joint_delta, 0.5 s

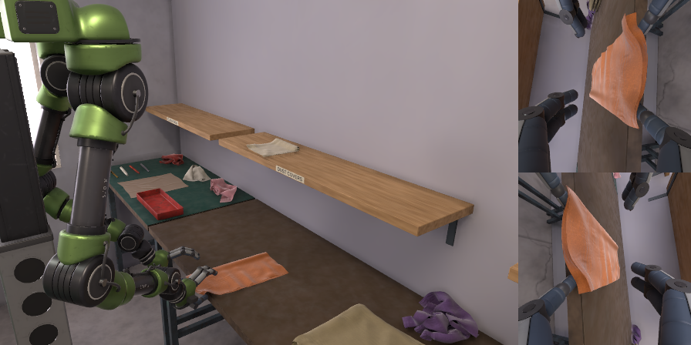R joints -38 -30 92 -6 -29 23, 359 -52 822, 88 39 -29, 31 0 95, 74, tips 0 -46 146, 12 45 147, -12 45 147. L joints -32 -31 93 1 -28 11, 359 68 822, 87 -39 -29, -31 0 -95, 75, tips 0 47 146, 12 -45 147, -12 -46 147. Torso joints 747. Base. Camera -129 -1086 1607, 52 79 -33, 83 -55 0

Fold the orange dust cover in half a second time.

R493509468486522519460t500521500i500480500m500480500 L493507470492522513458t500478500i500522500m500522500 B500500500
